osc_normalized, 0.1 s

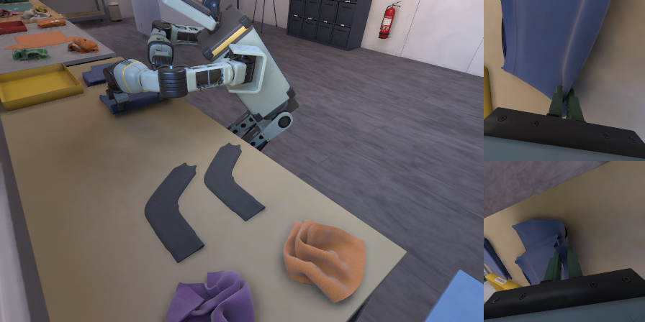R 449 51 40, 21 -42 -88, -38 80 -47, 12. L 632 126 42, 20 -42 -89, -39 80 -46, 8. Base. Camera 349 1390 626, -18 -77 -61, -97 23 0

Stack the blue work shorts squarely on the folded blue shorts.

[0.013, -0.017, 0.057, 0.001, 0.001, 0.006, 0.87, 0.009, -0.010, 0.054, 0.000, -0.004, 0.006, 0.91, 0.000, 0.000, 0.000]
